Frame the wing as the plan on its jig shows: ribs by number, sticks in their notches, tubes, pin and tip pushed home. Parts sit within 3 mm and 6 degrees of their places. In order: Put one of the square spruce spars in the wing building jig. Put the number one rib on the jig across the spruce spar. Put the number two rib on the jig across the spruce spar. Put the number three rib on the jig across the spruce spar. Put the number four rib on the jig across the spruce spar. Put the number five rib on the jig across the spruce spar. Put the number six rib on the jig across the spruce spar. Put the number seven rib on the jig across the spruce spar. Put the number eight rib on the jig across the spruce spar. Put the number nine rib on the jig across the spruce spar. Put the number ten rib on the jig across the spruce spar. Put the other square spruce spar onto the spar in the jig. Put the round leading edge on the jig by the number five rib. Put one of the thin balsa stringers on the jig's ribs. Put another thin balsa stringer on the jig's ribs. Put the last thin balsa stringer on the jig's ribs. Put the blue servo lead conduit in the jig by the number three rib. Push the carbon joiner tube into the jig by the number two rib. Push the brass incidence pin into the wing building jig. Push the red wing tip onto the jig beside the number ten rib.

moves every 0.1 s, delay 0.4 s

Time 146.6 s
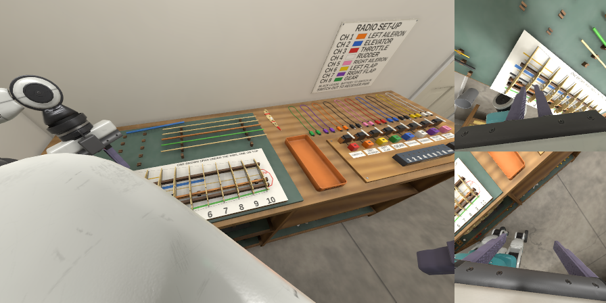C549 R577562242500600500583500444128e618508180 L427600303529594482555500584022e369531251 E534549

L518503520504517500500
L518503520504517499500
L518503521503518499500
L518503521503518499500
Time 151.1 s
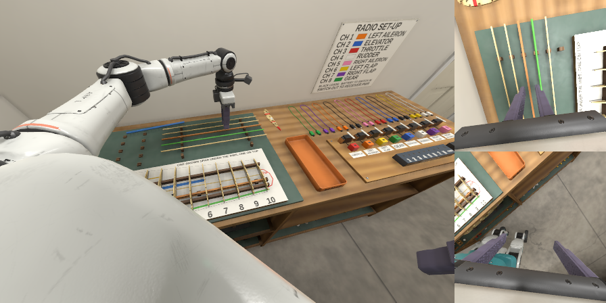C549 R577562242500600500583500444128e618508180 L497613383500600500521500402026e440541334 E534549

hold
hold
L500500500500499500474
hold
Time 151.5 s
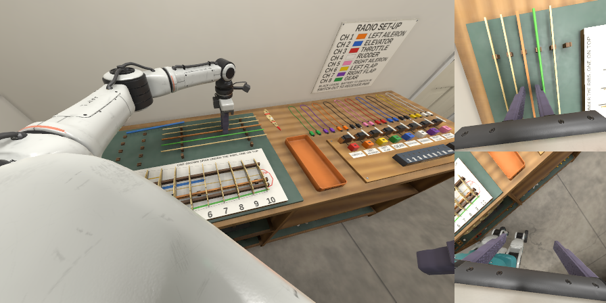C549 R577562242500600500583500444128e618508180 L496619384499600500521500402026e441544334 E534549

hold
hold
hold
hold
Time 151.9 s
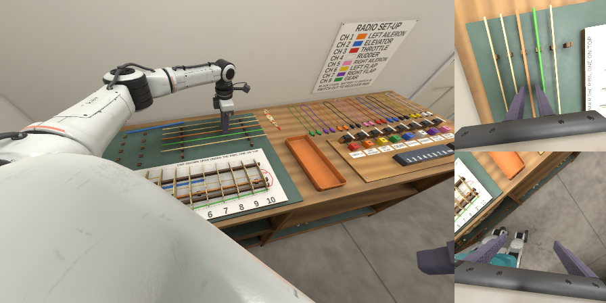C549 R577562242500600500583500444128e618508180 L496620384499600500522500402026e441544334 E534549

hold
hold
L500486500e499491501
L500472497e495484501
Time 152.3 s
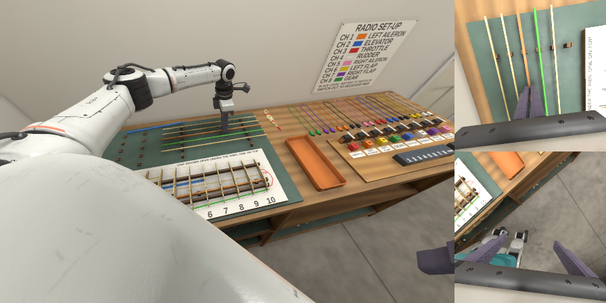C549 R577562242500600500583500444128e618508180 L496620384499600500522500403005e441544334 E534549

L499467485
L497470472
L495481459
L494493449499500501500
L494499446
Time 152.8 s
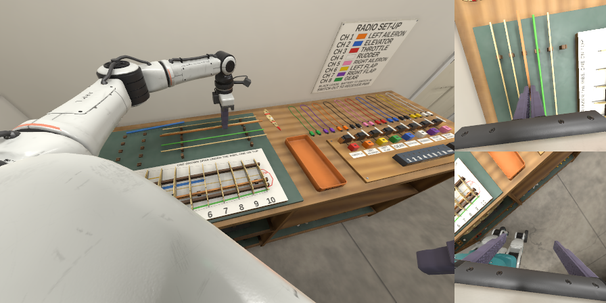C549 R577562242500600500583500444128e618508180 L496612382499600500522500403005e440541334 E534549

L495499446
L495500445e481498494
L494500445498500501500e485497495
L494500446e489497496
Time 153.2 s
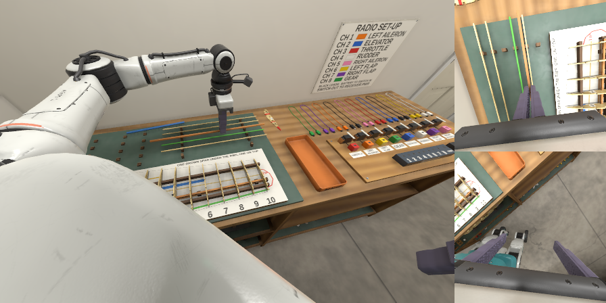C549 R577562242500600500583500444128e618508180 L494605363499600501522501403005e428538332 E534549

L494500446e493499497
L495499445
L495499446
L495501450499500501500
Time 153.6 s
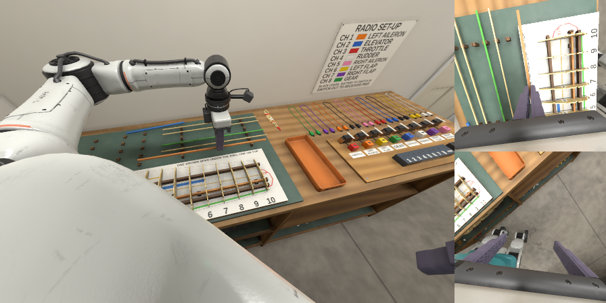C549 R577562242500600500583500444128e618508180 L492605340498600501522501402005e419537329 E534549

L496505456
L498512472
L499517488
L500514496
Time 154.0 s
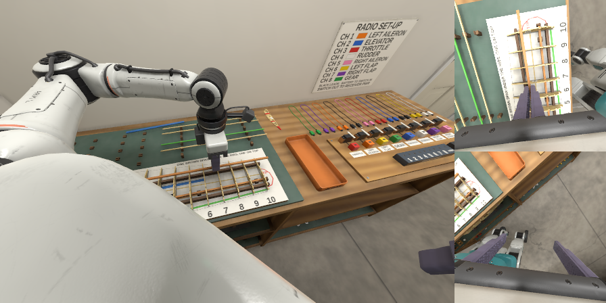C549 R577561242500600500583500444128e618508180 L489603316498600501522501403005e416536328 E534549

L500507499
hold
hold
hold
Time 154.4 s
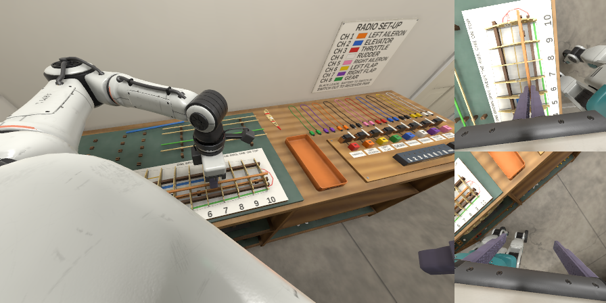C549 R577561242500600500583500444128e618508180 L488609306497600500522500403005e418539329 E534549

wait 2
L500501500
L500503500
L500503500
L500503500
L500503500
L500503500
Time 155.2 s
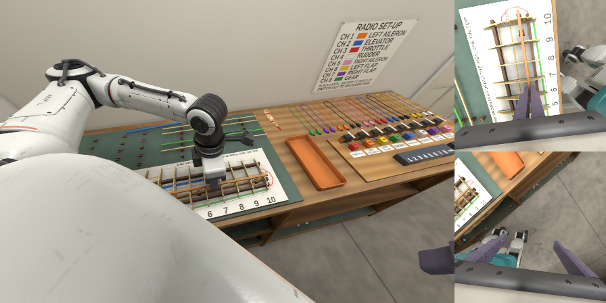C549 R577561242500600500583500444128e618508180 L488610306497600500522500402005e418540329 E534549

L500502500
L500502500
hold
hold
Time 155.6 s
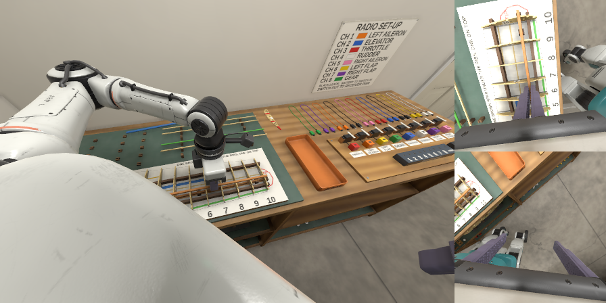C549 R577561242500600500583500444128e618508180 L488611306497600499522500402005e418540329 E534549

hold
hold
L500501500500500500510
L500501500500500500509
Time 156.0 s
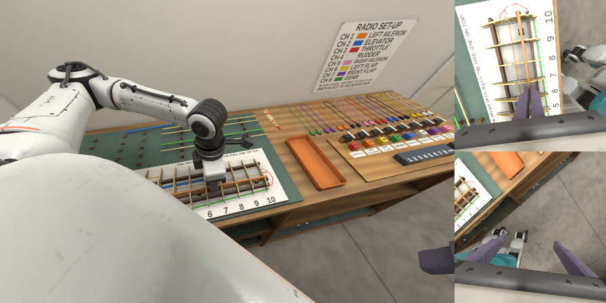C549 R577561242500600500583500444128e618508180 L488612306497600500522500402005e418541329 E534549

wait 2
L500498500
L500487501
L501477505500500500512
L503480520
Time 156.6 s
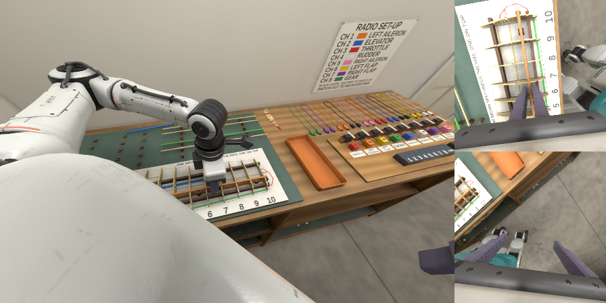C549 R577561242500600500583500444128e618508180 L488612306497600500522500402015e418541329 E534549

L505488537
L506497546e497494500
L507503550500500499500
L508505550
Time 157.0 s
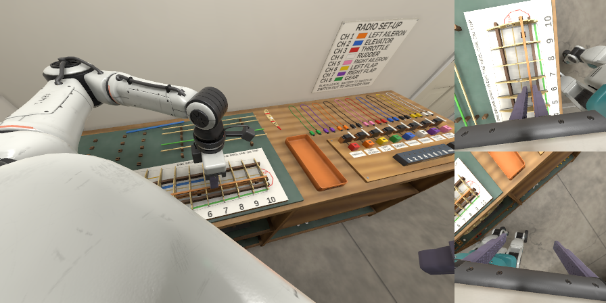C549 R577561242500600500583500444128e618508180 L488606308498600500522500402014e418539329 E534549

L507506550
L507506551
L507505551
L508505551501500499500
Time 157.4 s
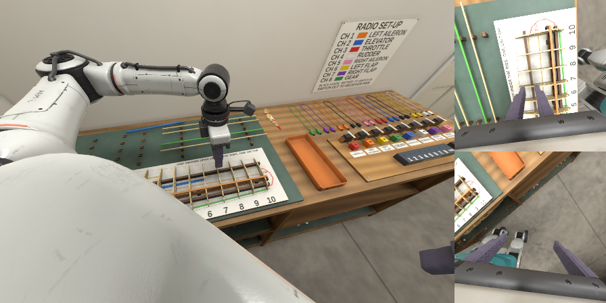C549 R577561242500600500583500444128e618508180 L491605328498600499522499403026e417536329 E534549

L508506550
L507506546e521500505
L506505540e520499504
L505504532502500499500e518500504
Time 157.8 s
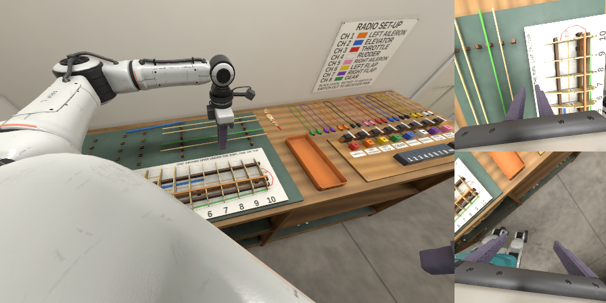C549 R577561242500600500583500444128e618508180 L494607351498600498522499403026e422538330 E534549

L504503523
L503501513
L501501505
L500500502
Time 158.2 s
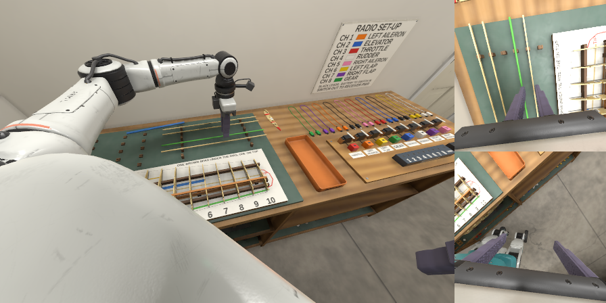C549 R577562242500600500583500444128e618508180 L497610370499600498522498403026e432539333 E534549

L500500501
hold
hold
hold
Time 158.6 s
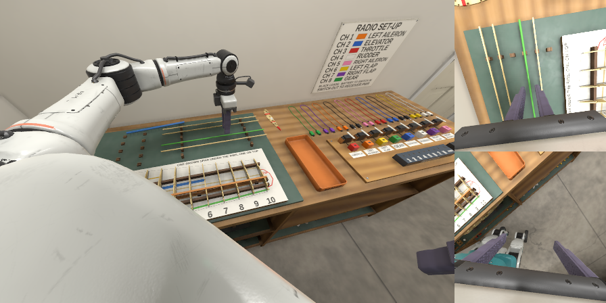C549 R577562242500600500583500444128e618508180 L498611375500600499522499403026e436540333 E534549

L500510500
L500519500
L500520500
L500515500
L500509500
L500504500
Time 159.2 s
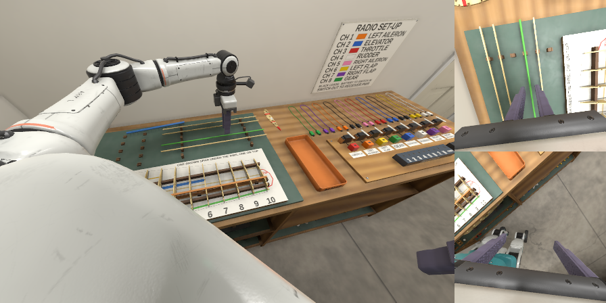C549 R577562242500600500583500444128e618508180 L498612375500600500522500403026e436540333 E534549

hold
L500500500500501500474
hold
L501500500500500500500
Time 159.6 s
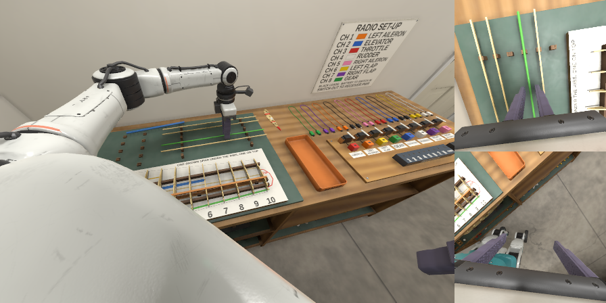C549 R577562242500600500583500444128e618508180 L498619375500600500522500403026e436543333 E534549

hold
L500500500
hold
hold
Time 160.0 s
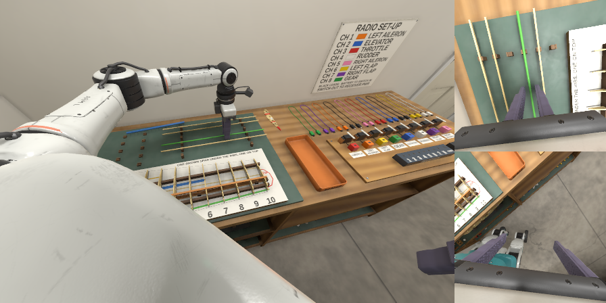C549 R577562242500600500583500444128e618508180 L498619375500600500521500402026e436544333 E534549

hold
L500488500
L500475498
L499467489
L497469478e486484499
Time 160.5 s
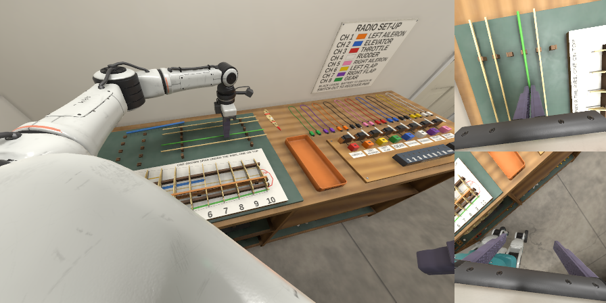C549 R577562242500600500583500444128e618508180 L498619375500600500522500402005e436544333 E534549

L496480465
L495494454499499501500
L495500450
L496501450499499500500
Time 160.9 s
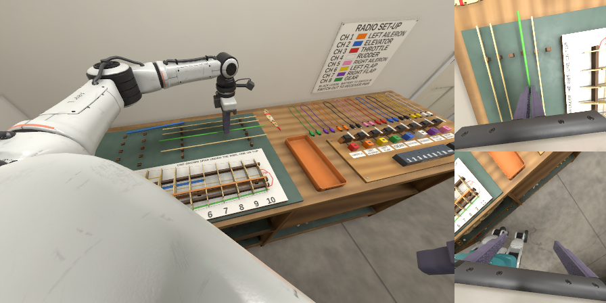C549 R577562242500600500583500444128e618508180 L498610373500600500522500402005e434540333 E534549

L496501450
L495501450
L495501450498499501500
L495501450e495497499
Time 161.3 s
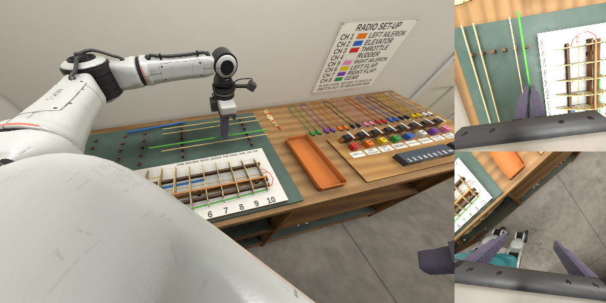C549 R577561242500600500583500444128e618508180 L496605354499600501522501403005e425537331 E534549

L496501450499499500500
L496500450
L496500450
L496501452
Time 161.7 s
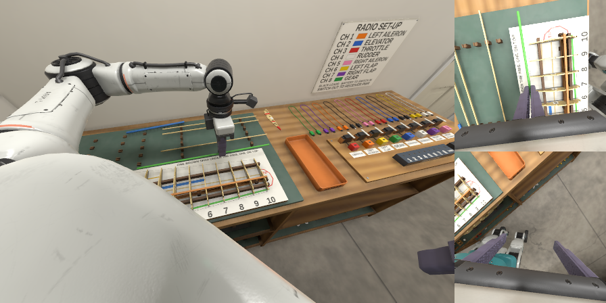C549 R577561242500600500583500444128e618508180 L494605333499600500524501403005e419538329 E534549

L496505458499499501500
L497510467
L499515481
L500517493
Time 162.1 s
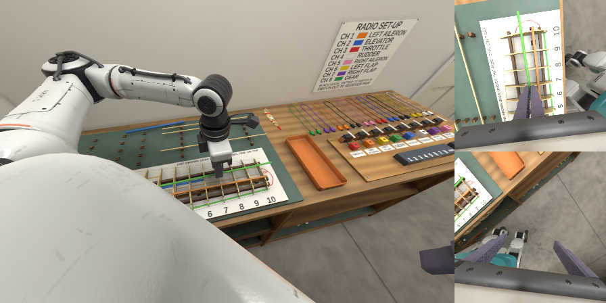C549 R577561242500600500583500444128e618508180 L492604310499600500525501403005e420537330 E534549

L500512499
L500505501
hold
L500500500
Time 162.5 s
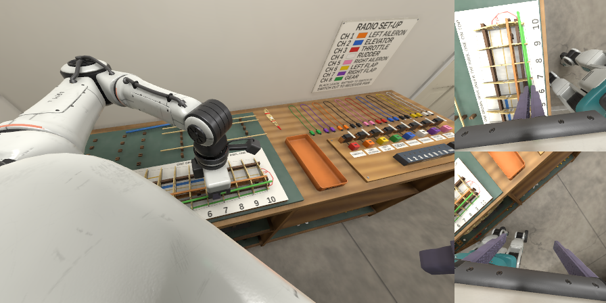C549 R577561242500600500583500444128e618508180 L490608296498600500525501403005e425539331 E534549

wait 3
L500502500
L500503500
L500503500
L500503500
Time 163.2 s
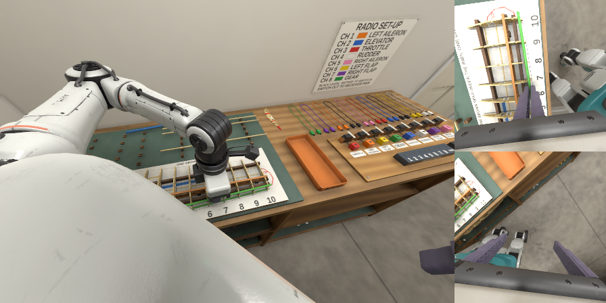C549 R577561242500600500583500444128e618508180 L490611296498600500525500403005e425541331 E534549

L500503500
L500503500
L500503500
hold
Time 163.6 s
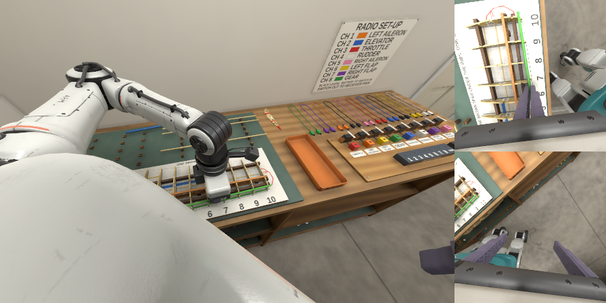C549 R577561242500600500583500444128e618508180 L490613296498600500525500403005e425542331 E534549

L500501500
hold
hold
hold
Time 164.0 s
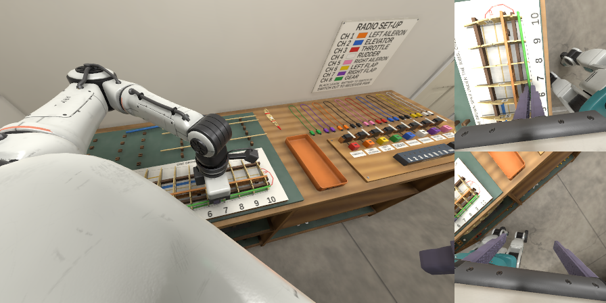C549 R577561242500600500583500444128e618508180 L490614296498600500525500403005e425542331 E534549

L500500500500500500510
L500500500500500500507
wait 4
L500493500
L500480500
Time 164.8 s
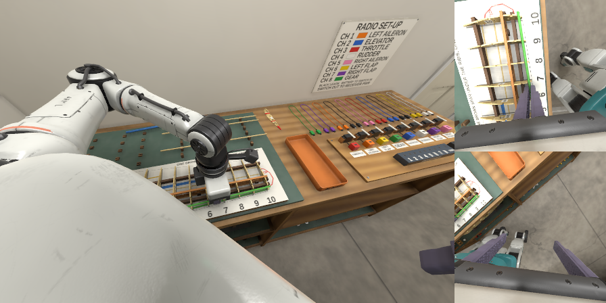C549 R577561242500600500583500444128e618508180 L490614296498600500525500403010e425543331 E534549

L501474509500500500514
L503478526
L506488540500501500500e486490497
L506498548
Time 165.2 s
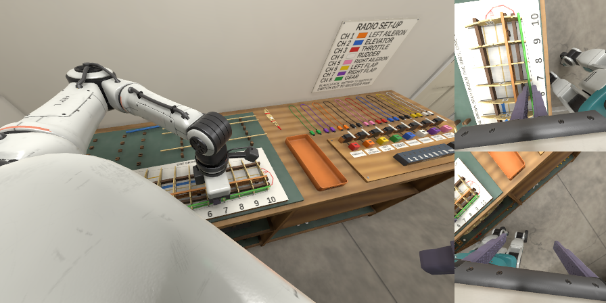C549 R577561242500600500583500444128e618508180 L490612296499600499525500403012e425542331 E534549

L507504551
L507506552500501500500
L507506553
L507506552
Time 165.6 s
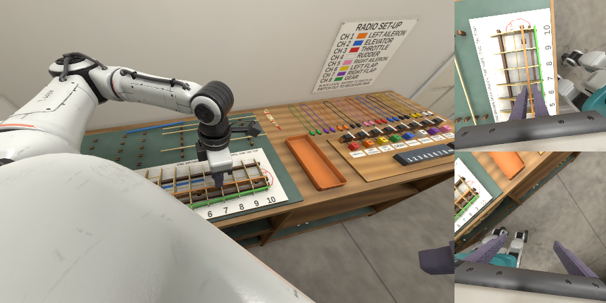C549 R577561242500600500583500444128e618508180 L492604309499600499525500403025e421538330 E534549

L507506552501501499500
L507506553e513499504
L508506550
L507506546502501500500
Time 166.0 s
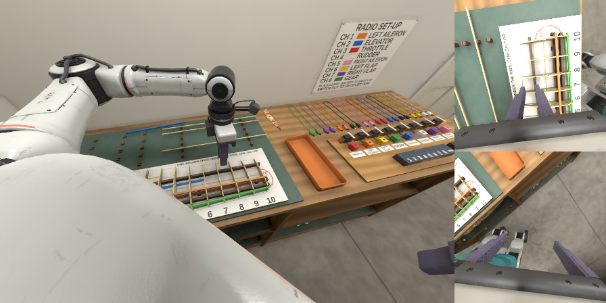C549 R577561242500600500583500444128e618508180 L495607332499600498524499403026e420538330 E534549

L506505538
L505503529
L503502519
L502501510
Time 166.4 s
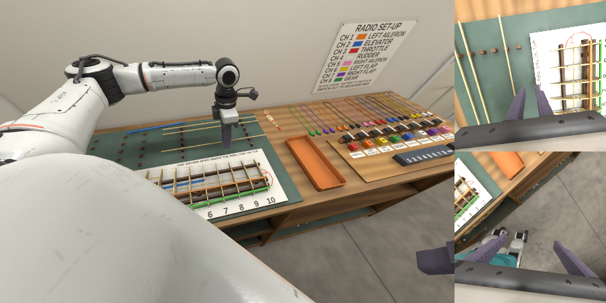C549 R577562242500600500583500444128e618508180 L498610354499600498523498403026e426539332 E534549

hold
hold
hold
hold
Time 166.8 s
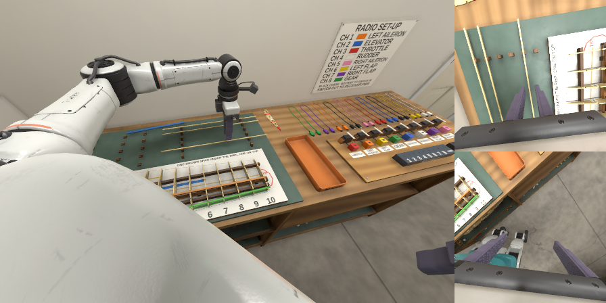C549 R577562242500600500583500444128e618508180 L500611365499600499522499402026e432540333 E534549

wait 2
L500510500
L500519500
L499520500
L500515501
